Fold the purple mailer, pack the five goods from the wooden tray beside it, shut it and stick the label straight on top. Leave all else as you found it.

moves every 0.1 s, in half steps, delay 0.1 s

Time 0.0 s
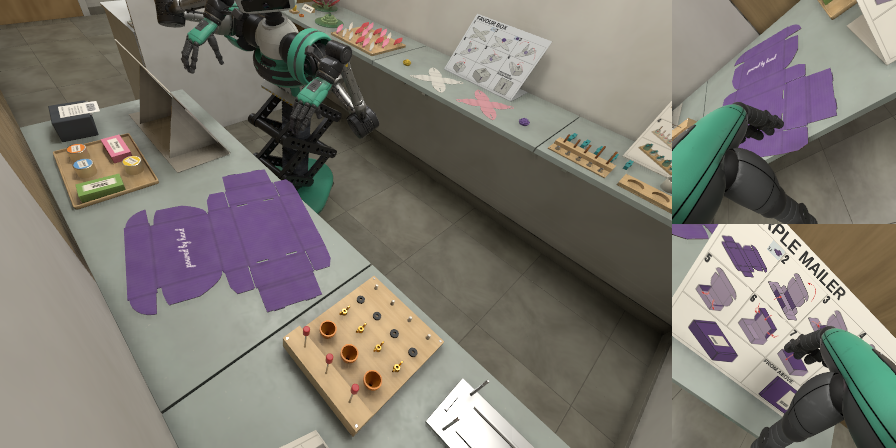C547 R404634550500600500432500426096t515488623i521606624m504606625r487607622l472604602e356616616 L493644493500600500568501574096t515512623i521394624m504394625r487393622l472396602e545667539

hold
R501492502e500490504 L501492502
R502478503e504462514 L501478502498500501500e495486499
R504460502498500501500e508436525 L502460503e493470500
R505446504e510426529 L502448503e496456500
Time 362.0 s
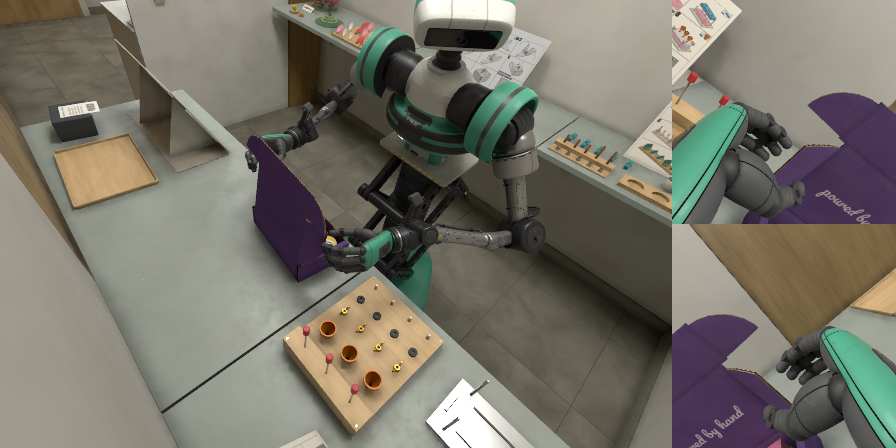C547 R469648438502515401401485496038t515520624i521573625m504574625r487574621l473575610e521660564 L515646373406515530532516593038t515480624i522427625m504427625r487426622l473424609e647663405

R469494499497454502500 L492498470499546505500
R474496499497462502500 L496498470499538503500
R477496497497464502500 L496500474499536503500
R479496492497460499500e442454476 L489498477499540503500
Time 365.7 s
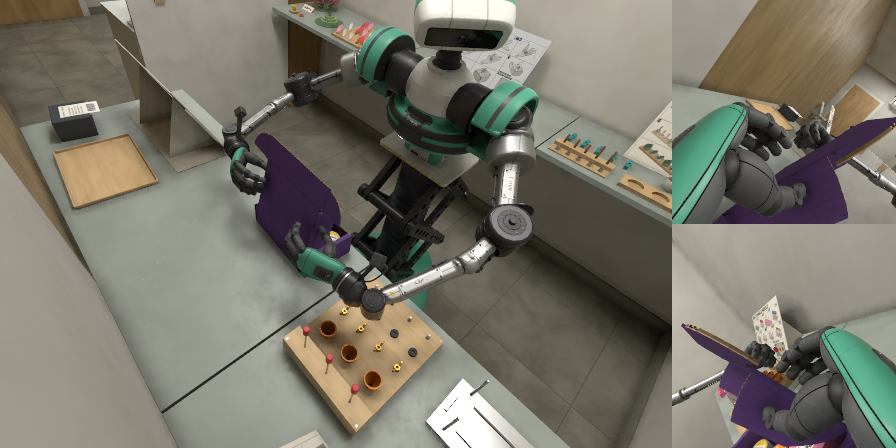C547 R473647423587511452455478413039t516519624i521573625m504574625r487574621l473576610e486641537 L502646380479510597596522518040t516482625i522427625m504427625r488426622l473424609e607628374

R521514508486490527500 L513516522479510524500
R522516513482494529500 L518516522477506525500t498498500
R524516514481496530500t498501500 L519516521479504527500
R524518514482496529500 L519518521479504527500
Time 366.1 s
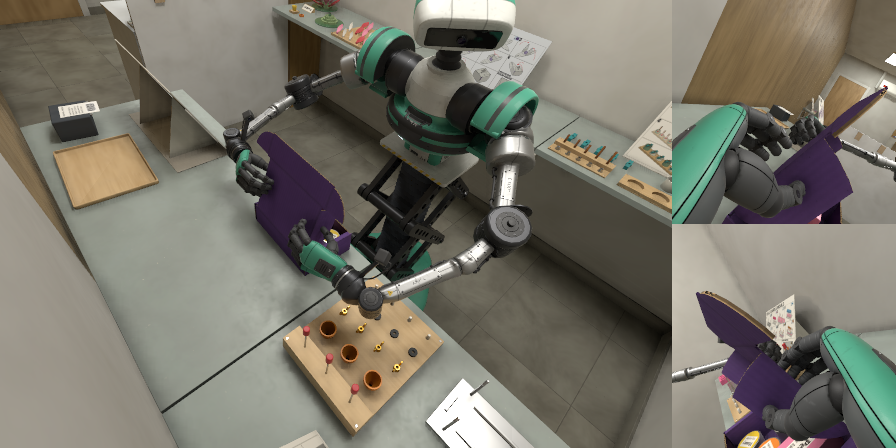C547 R477650425587521456466461414039t516520624i521574625m504574625r487574621l473576610e487643537 L505649384482522596592539508038t516479624i522427625m504427625r488426622l473424609e607630374

R523520512482496529500 L517522518479504527500t498499500
R522524513482494529500t499502500r500498500l500499500 L516522516477504525500
R522526513484494528500t500507499i499493499m500499500r500495500l500495500 L516522516479504524500t498500500
R522526510485496525500i499491499 L515520514481502523500t498501500
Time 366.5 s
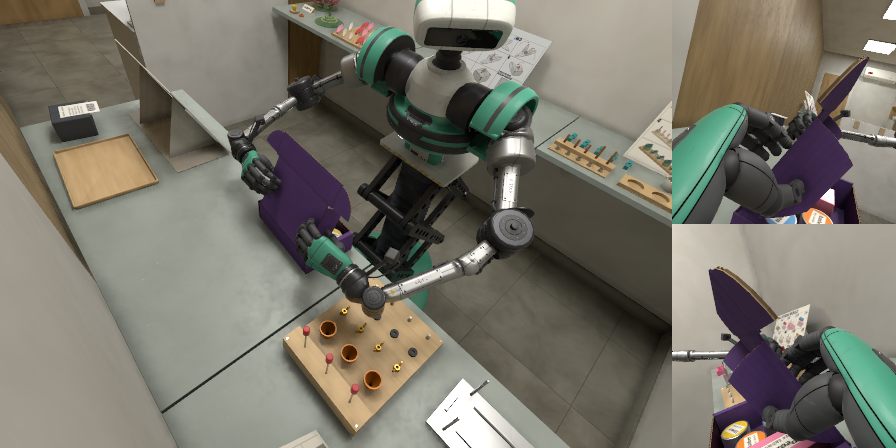C547 R481654428582533454478444420042t515519624i522579626m504574625r487573621l473576610e489645539 L509653387480533592583555498037t515478624i522426625m504427625r488426622l473424609e610632375

R518526508488496523500i499489499 L513522513482502520500t498501501i499502500
R517526506492496521500 L509522511482502517500
R509518504495498515500t498502500i500489499m500499500 L506514506488502512500i499504500
Li500505500
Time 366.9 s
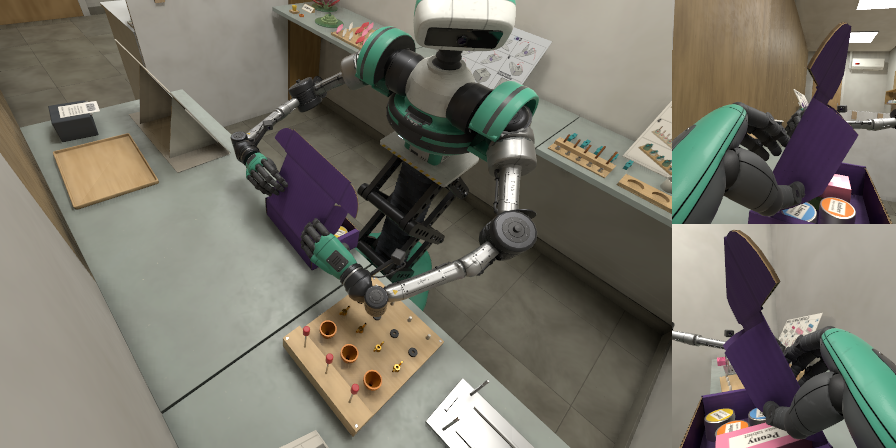C547 R484658429577541452489434426038t517524624i521580626m504573625r488569621l473571610e490646540 L512657389476542587574566489040t515480625i521424626m504427625r488426622l473424609e612634375

Li500506499
R504508500i500491499
R504506500502498499500t497502499 L499502503503500498500t499499499i500507499
R503498501509500488500 L499494503510498489500i500507499
R501488502515502475500 L500486500520496479500i500507499
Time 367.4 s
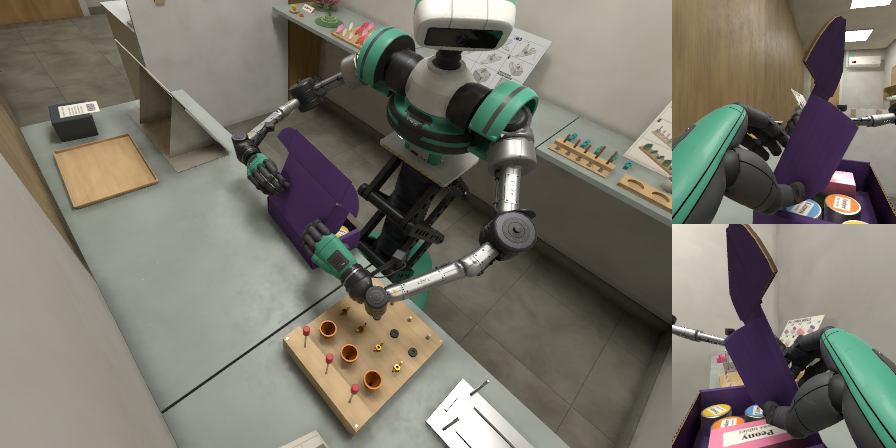C547 R484658430576542452491433427038t517524624i522580626m504573625r488569621l473571610e490647540 L512658389475543587573567488040t514480625i521424626m504427625r488426622l473424609e612634375

R498482501519504470500i500490499 L499478498524496474500i500506499
R497478502518504468500t500504500m500499500 L499476498526496473500t501497499
R497476502518506468500t501506500i500495500 L500476500526494473500t502497500i500497501
R498474504518506468500t502508499m500498500r500499500l500499500 L500478500524494474500i500496501
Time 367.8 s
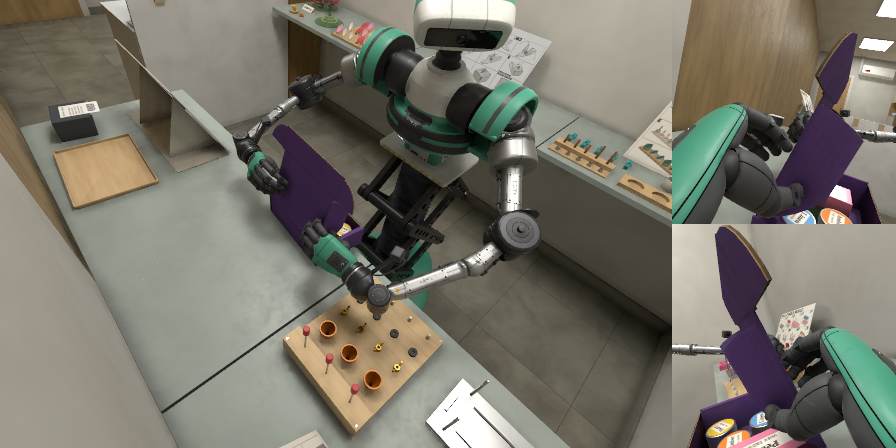C547 R484655430584531455475448419036t514521624i521572625m504572625r488569621l473571610e490644543 L512653389480530593585552501036t513480624i521432625m504427625r488426622l473424609e615632374

R497476502518506471500t502507499r500498500l500498500 L498478501524494474500t502498500i500496500
R496480500516504472500t501504500r500498500l500497500 L495480503523496475500t502498500i500498500
R494484501515504475500t501502500 L491486505519496477500t503498500
R494488501515504477500t501501500 L487488510516496479500
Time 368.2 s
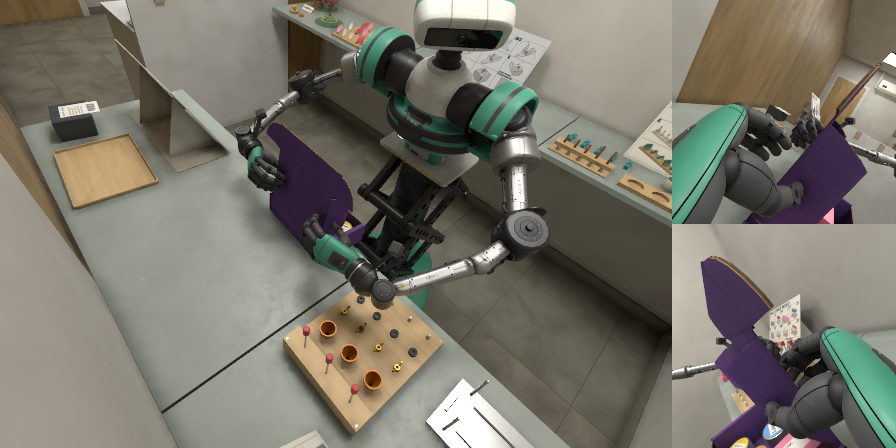C547 R483650430587518455463465414032t514524624i521571625m504571625r488567621l472569610e489641546 L511648389481518597593535512038t514480624i521427625m504427625r488426622l473424609e617630373

R495490503514504480500t501501500 L487490510515494482500
R497490502514504480500t501501500i500501500 L488490512515494482500
R496490500512504481500t501501500 L489490509515496482500
R498490501510504485500 L492490510512498486500
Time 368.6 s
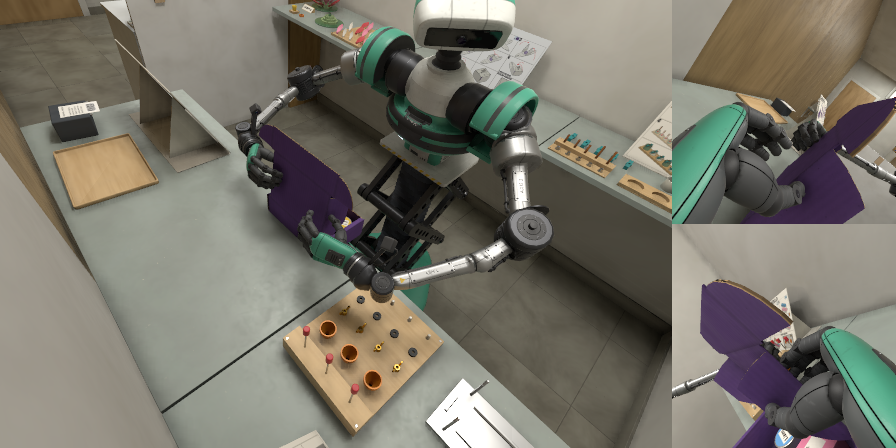C547 R482648431588511454457479412033t514523624i521571625m504571625r488567621l472568610e488639548 L509646391480511597596522517038t515480624i521427625m504427625r488426622l473424609e618629373

R507498508498498501500e505504509 L504498514498500501500
R520504514488494519500t501497500i500502500m500503500r500507500l500508500e510514506 L518504519485504518500
R529512518481492530500r500508500e511516507 L526510520477506528500
R529512518478494534500t501497500 L528512520476506530500
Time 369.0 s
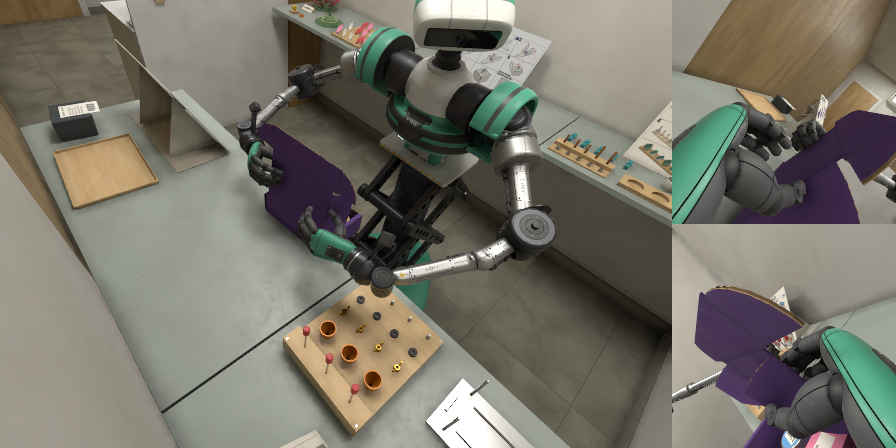C547 R483647432588511454457479412035t515522624i521572625m504571625r488568621l472570610e489639549 L509646394481511598596522517037t517479624i521427625m504427625r488426621l473424609e619629372

R526516517479496531500r500502500 L527516519477506528500t499501500
R523514515483496526500 L523514515480504526500t498502500
R514510508489496516500 L513510511487502517500
R506506503t500501500i499498500
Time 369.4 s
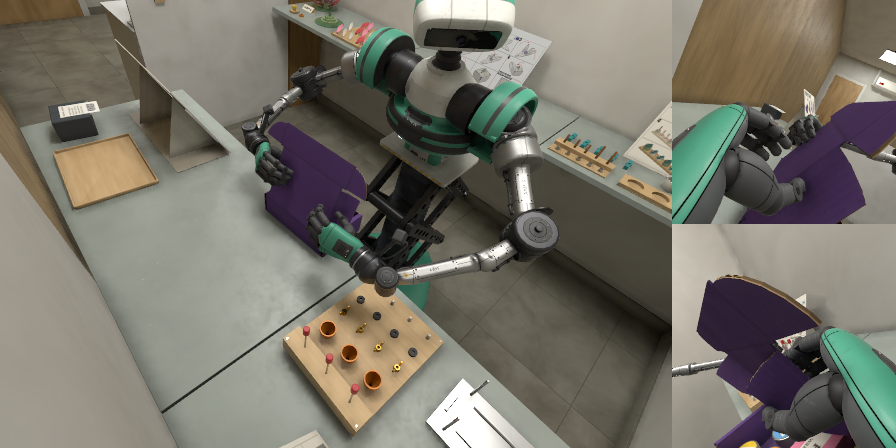C547 R488650436586523455467457416041t516518625i521575625m504574625r487575621l472576610e491641552 L515649397481523595590542508036t517477624i521427625m504427625r488426622l473424609e622631373

Rt499502499i499497500 Lt498503500
Rm499499500 Lt497504500
Rt499503500 Lt497504501
Ri500496500 L502500499t498500501i500503500m500502500r500503500l500502500
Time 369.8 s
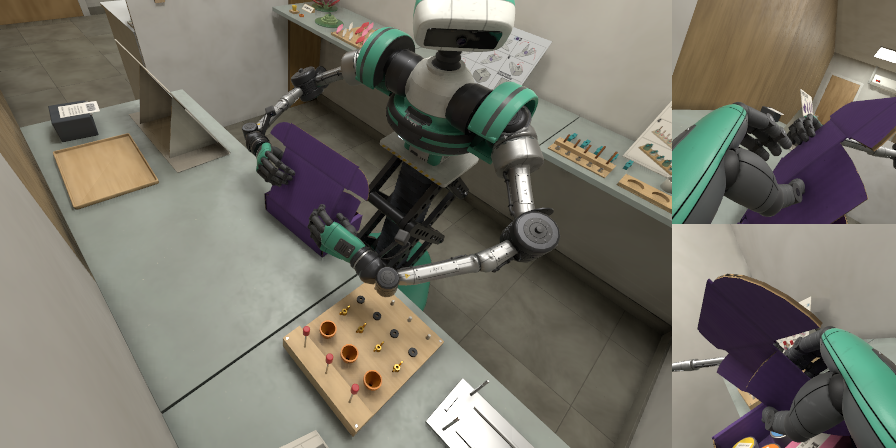C547 R489651436586525455469455416042t516518624i521575626m504574625r487574621l472576610e491642552 L515650398481525595589545506036t516478624i521427625m504427625r488426622l473424609e623632373

Rt499504500 L511496487t500497500i500505500m500504500r500505500l500504500
L523494472t500495500i500505500r500505500e510484494
Ri500495499m500498500 L529492462500500500500t501498500i500501500m499501500r500504500l500504500e516482495
R502500499502500499500 L529492462500498500500t501494499i500502499r500502500
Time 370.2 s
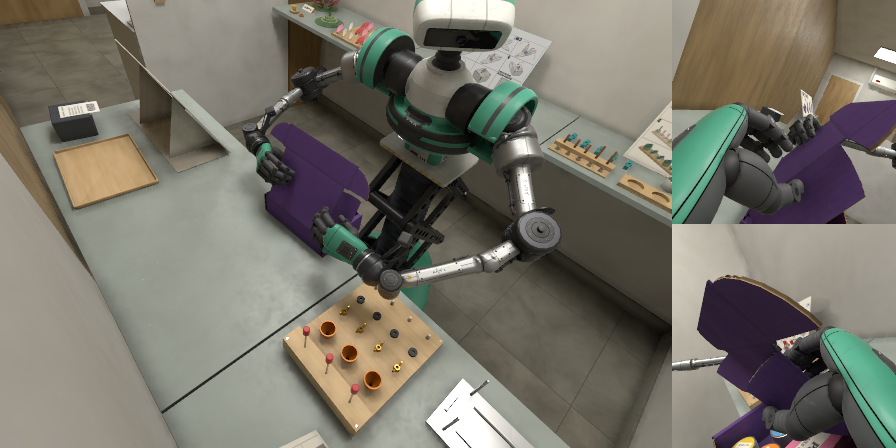C547 R489651436586525455469455416040t515519624i521575626m503574625r487574621l472576610e491642551 L518649394480525595589545506030t515476624i521432625m504430625r488431621l473428609e625629373

R495498496503504494500t499504499m501498500 L533492469505490497500t500499500i500501500m500501500
R489496493506506487500 L535492477512480493500t500496499i500502500m500501500
R486494492508508482500i500496499 L533494490517470490500t501490497i500506499m500503499
R485494490508508482500 L526494501520462491500t500501500i501500500m500501500
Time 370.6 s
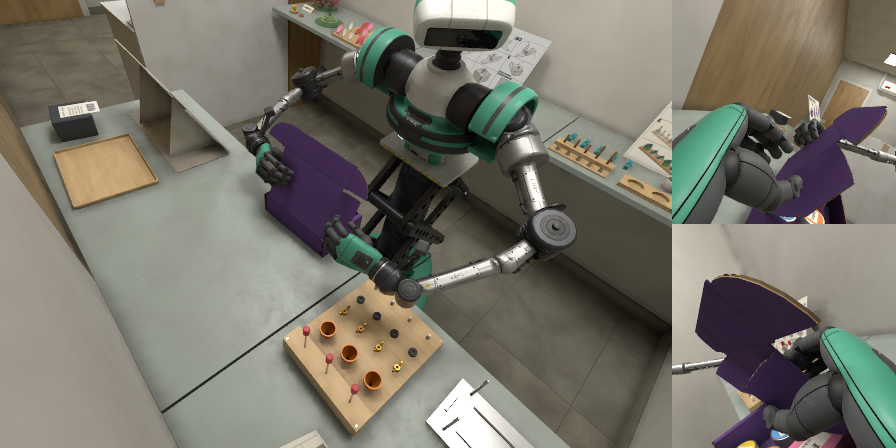C547 R488651435586521454465458416038t515520624i521574625m504573625r487574621l472576610e491642551 L524648388474522594589543515027t515473624i521433625m504431625r488432621l473430609e632628373

R485494490508508482500 L525494506522460490500t500499500i500501500
R483494491508508482500t499503500m500501500 L524494509523460489500t499506502i500497501m500501501
R483494491508508482500i500497500 L524494509522460490500
R485494490508508482500 L525496511520458491500
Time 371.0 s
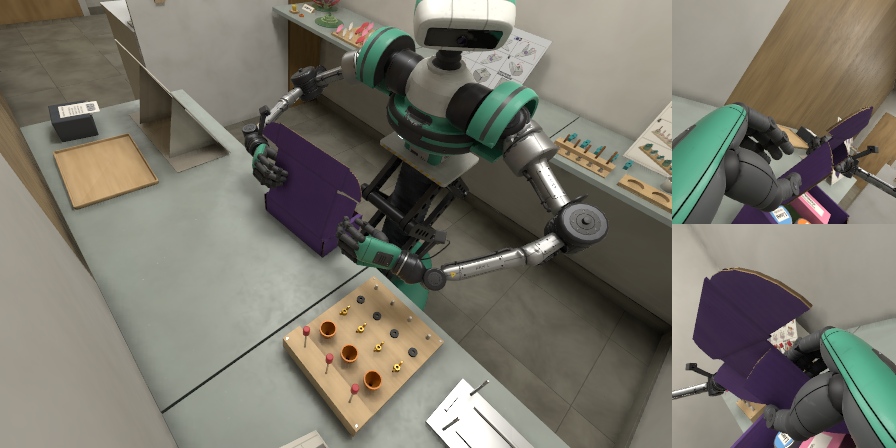C547 R484649433586511449454470416037t515521624i521572625m504573625r487574621l472576610e491641551 L529646389447510584582529549024t515472624i521434625m504432625r488432621l473430609e652623377

R486494492508508482500 L525498515518458494500
R486494492507506484500t500502500 L524500521513458499500
R490494494504504491500i500499500 L523500524511456503500
L523500524511456503500e526496517
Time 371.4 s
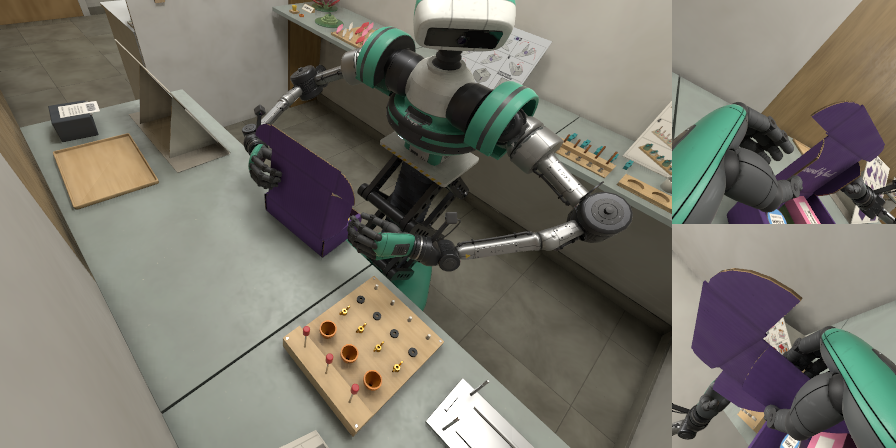C547 R482648431584504446448480417037t514521624i521571625m504573625r487574621l472576610e490641551 L533645392424503565564521574026t515474624i521433626m504433625r488432621l473430609e662618382

Ri500501500 L523500524511454503500
L522500522511454503500
Rt501502500 L514500512507468500500
Ri500501500
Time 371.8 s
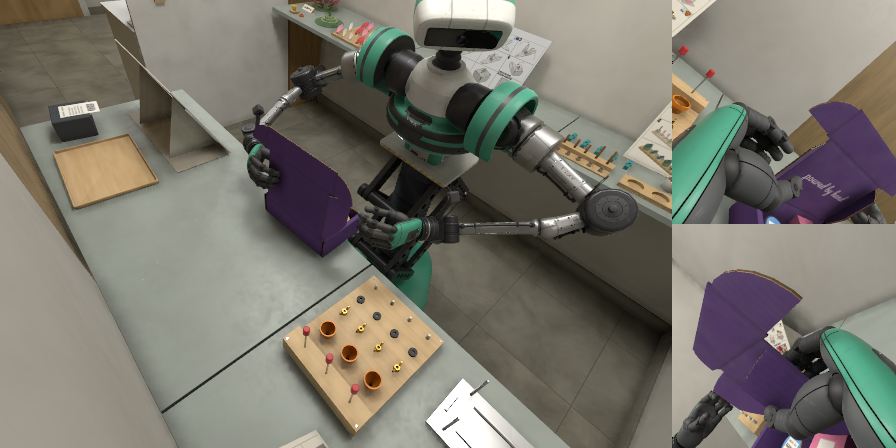C547 R481647431584504446447481417037t514521624i521572625m504573625r487574621l472576610e490641551 L537645395409498541540516590026t515474624i521433626m504433625r488432621l473430609e664619384

L499500498
Rt502502500
R502500499
hold
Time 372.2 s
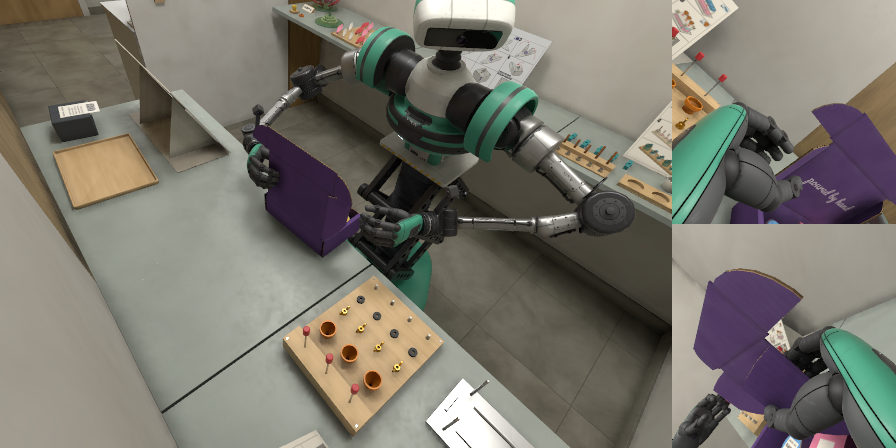C547 R481647431584504446447481417037t514521625i521573625m504573625r487574621l472576610e490641551 L537645396407498536535514593026t515474624i521433626m504433625r488432621l473430609e664620384

Rt501501500
R502500499
hold
Rt501500500
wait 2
L485492502505492497500
Rt501500499 L470486504510484494500
L462486506510482494500
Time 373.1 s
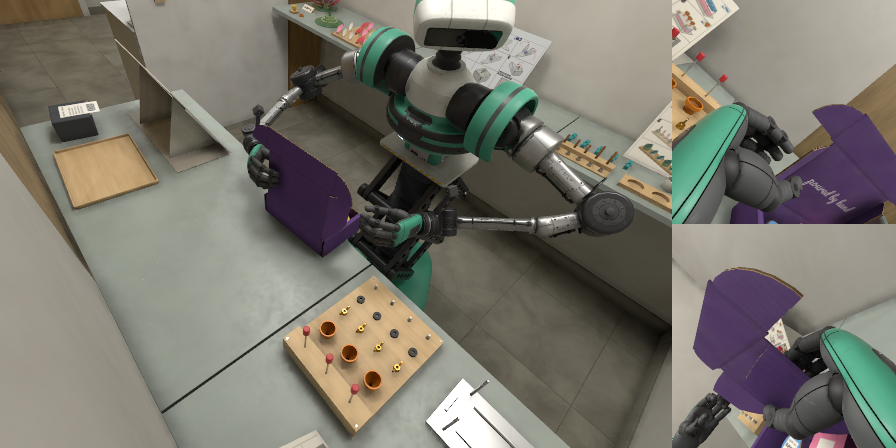C547 R481648431584504446447481417038t515521625i521573625m504573625r487574621l472576610e490641551 L536645395406498534533513593026t515474624i521433626m504433625r488432621l473430609e664621384

L464492505505486497500
Rt500501500 L465496504502490499500
L469498502502492499500
L470496504500492500500
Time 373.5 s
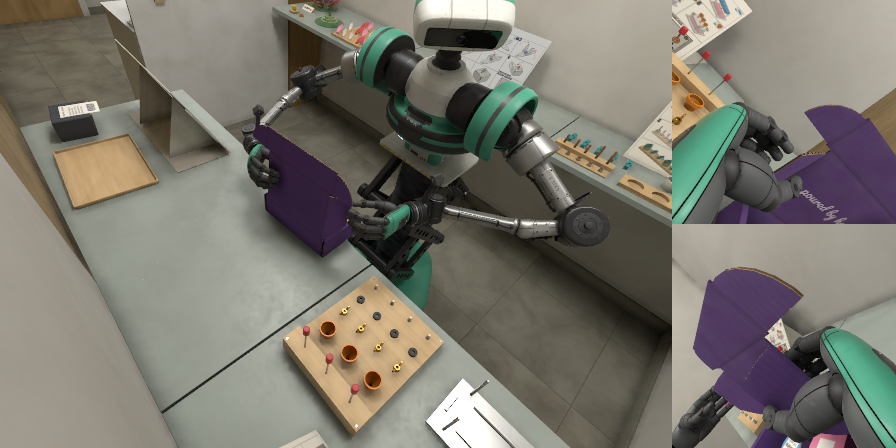C547 R481648431584504446447481417039t516520624i521573625m504573625r487574621l472576610e490641551 L528643396403499524524507597026t515474624i521433626m504433625r488432621l473430609e659634385

L470496504500492500500
L480498502500494500500
hold
hold
